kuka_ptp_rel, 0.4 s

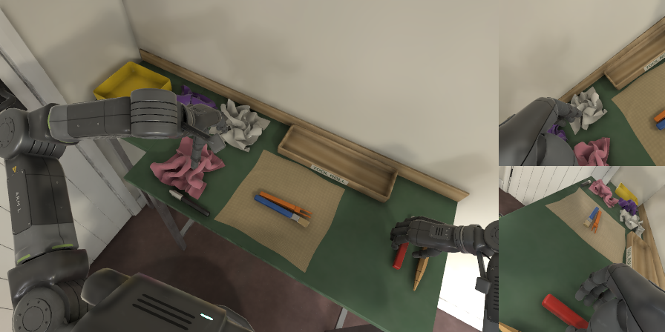R joints 88 52 -66 63 113 -92 -77, 560 -339 37, 0 0 -100, 0 100 0, 36, tips 15 22 125, 21 72 126, 4 72 126, -13 73 122, -27 75 109. L joints 120 51 -73 117 82 -98 64, 469 192 231, 0 0 -100, -100 0 0, 96, tips 15 12 123, 21 -106 124, 4 -106 125, -13 -107 122, -28 -104 102. Torso joints 175. Base. Camera 164 -59 775, 47 23 -85, 49 -87 4

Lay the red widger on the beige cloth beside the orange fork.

R: PTP_REL {A1 -1.00, A2 -0.01, A3 0.04, A4 -0.05, A5 -0.20, A6 0.73, A7 -0.63}
